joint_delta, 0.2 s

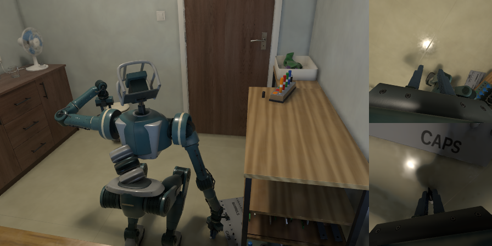R joints -18 22 -11 39 -130 34 12, 37 -375 31, -14 11 -98, -66 -75 1, 12. L joints 68 89 -36 126 -74 114 60, 302 381 737, 8 3 -100, 34 -94 0, 36. Torso joints 23. Base. Camera -1180 -554 1486, 86 23 -45, 23 -97 -5

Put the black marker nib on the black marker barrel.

R412540505670451551609488
